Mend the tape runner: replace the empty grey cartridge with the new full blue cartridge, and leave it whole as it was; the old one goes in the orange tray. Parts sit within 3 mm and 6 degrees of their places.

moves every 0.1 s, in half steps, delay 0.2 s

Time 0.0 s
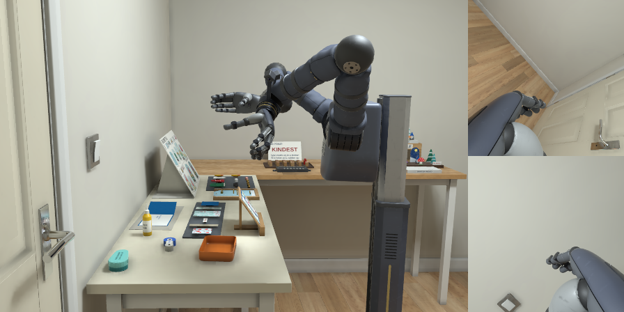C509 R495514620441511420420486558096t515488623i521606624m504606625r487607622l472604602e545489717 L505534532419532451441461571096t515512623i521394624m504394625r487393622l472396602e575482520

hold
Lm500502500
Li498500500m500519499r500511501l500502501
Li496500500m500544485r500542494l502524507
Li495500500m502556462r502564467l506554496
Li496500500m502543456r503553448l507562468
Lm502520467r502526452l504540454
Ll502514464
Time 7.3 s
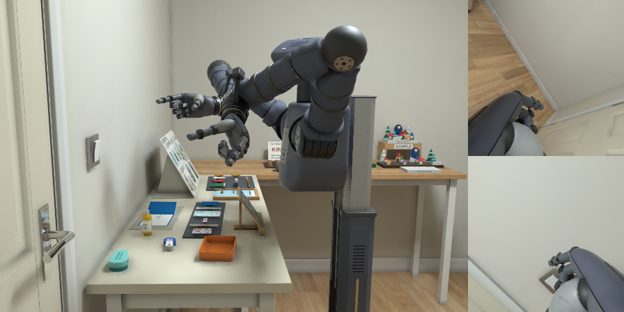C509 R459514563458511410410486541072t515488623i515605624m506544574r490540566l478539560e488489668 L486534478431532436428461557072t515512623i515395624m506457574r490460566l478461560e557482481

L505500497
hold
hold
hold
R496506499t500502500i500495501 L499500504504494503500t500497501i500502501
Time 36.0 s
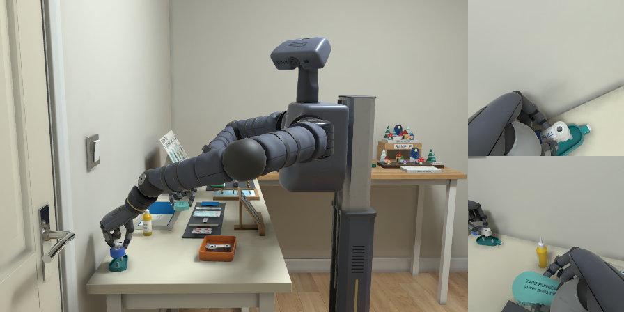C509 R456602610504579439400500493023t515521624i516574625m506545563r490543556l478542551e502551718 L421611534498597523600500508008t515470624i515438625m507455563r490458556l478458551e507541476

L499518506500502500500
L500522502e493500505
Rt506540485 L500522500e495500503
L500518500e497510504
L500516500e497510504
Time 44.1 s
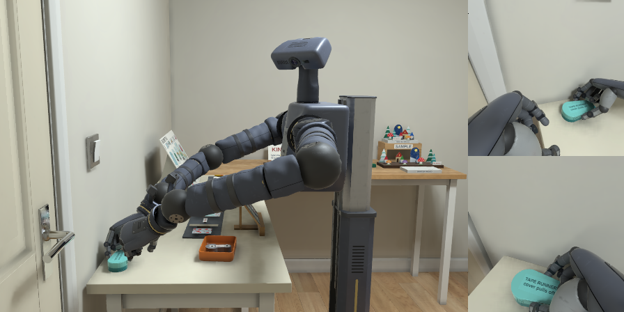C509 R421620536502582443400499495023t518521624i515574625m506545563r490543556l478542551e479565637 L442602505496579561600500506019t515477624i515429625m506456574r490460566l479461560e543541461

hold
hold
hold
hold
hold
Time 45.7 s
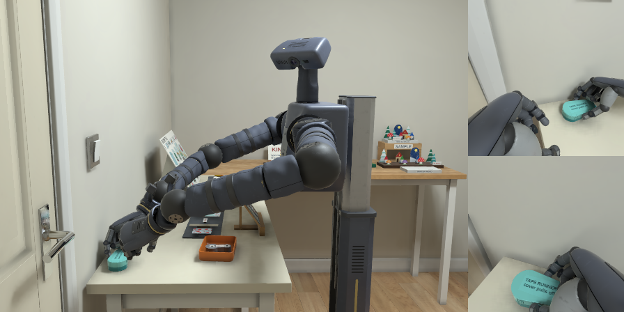C509 R421619536502582443400499496027t518519624i515577625m506545563r490543556l478542551e478565637 L442601505496579561600500506019t515477624i515429625m506456574r490460566l479461560e543540461

R500496502t499492500i499506500m500499504r500499502l501498502
R500484502t498491500i500508500m500498507r500498506l500499503
R501470504t498493500i500504500m500498508r500499505l501498506
R503460515m500500506r500499503l500499503
R504454529m500501504r500500502
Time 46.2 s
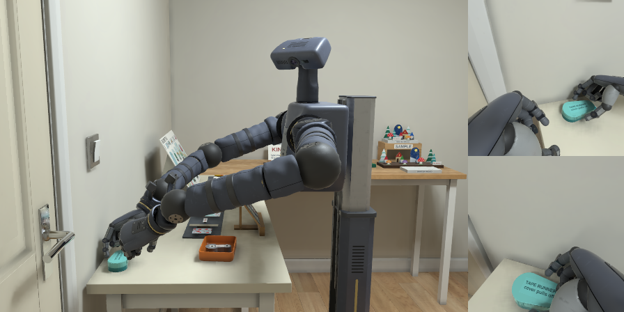C509 R421616537502582443400499496039t516510624i515585625m506543569r490541561l478541554e478563638 L442601505496579561600500506019t515477624i515429625m506456574r490460566l479461560e543540461

R508454553496500499500t499500500m500501503r500500502l501499503
R509456569494500499500r500501503l501499504
R509460575495500497500r500500502l501499503
R510464571496500497500r500500502
R509472555496500499500
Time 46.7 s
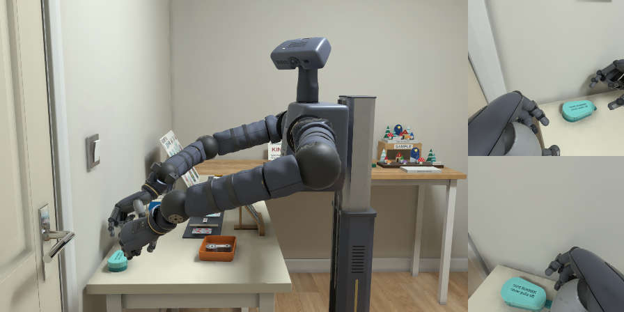C509 R423604551502580440400499496040t515509624i515584625m506544574r490541564l479539559e474558657 L442601505496579561600500506019t515477624i515429625m506456574r490460566l479461560e543540461

R507480538r500499501
R504490519r500499501
R501498506
Rl500501500
hold
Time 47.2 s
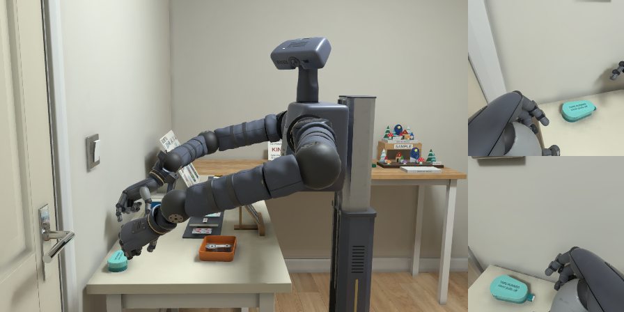C509 R425599560502579439400500496040t515509624i515584625m506544574r490540566l479538559e475556667 L442601505496579561600500506019t515477624i515429625m506456574r490460566l479461560e543540461

hold
hold
hold
hold
hold
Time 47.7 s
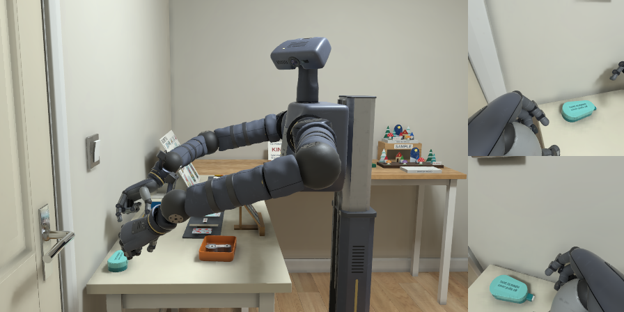C509 R425599560502579439400500496040t515509624i515584625m506544574r490540566l479539559e475556667 L442601505496579561600500506019t515477624i515429625m506456574r490460566l479461560e543540461

hold
hold
hold
hold
hold
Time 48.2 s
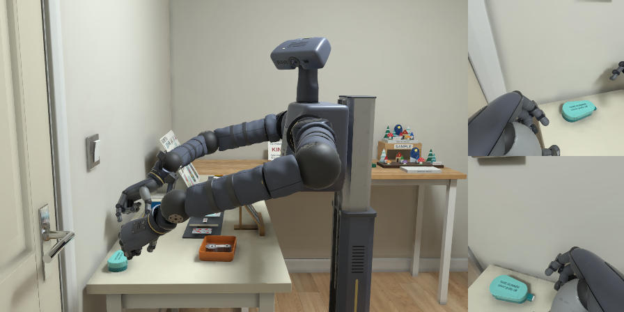C509 R425599560502579439400500496040t515509624i515584625m506544574r490540566l479539559e475556667 L442601505496579561600500506019t515477624i515429625m506456574r490460566l479461560e543540461

done
